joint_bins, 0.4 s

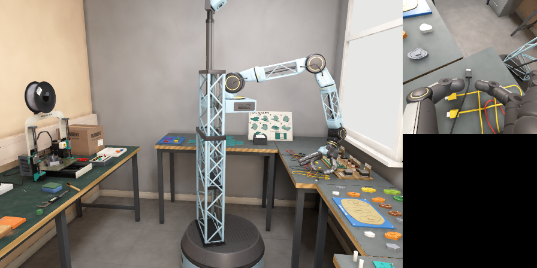R joints 27 71 3 92 -43 52 -119, 511 -346 49, -55 -29 -79, -62 76 16, 19, tips 0 -23 158, 30 124 157, 0 20 160, -30 125 157. Torso joints 738. Base. Camera -506 -1774 635, 19 96 -21, 98 -19 0

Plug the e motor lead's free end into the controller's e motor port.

128 129 128 127 128 128 128 32 128 128 128 128 128 128 128 128 128 128 128 128 128 128 128 128
